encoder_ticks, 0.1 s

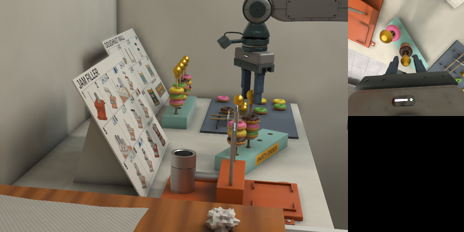R joints -63 62 -80 78 59 88 146, 597 235 177, -1 -2 -100, 37 -93 2, 41. Torso joints 521. Base. Camera 923 1522 485, -9 -96 -27, -100 9 2
1336,2749,1133,2934,2717,3044,3714,41,521,0,0,2048

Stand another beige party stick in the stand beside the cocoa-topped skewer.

1334,2730,1109,2917,2710,3070,3721,41,520,0,0,2048
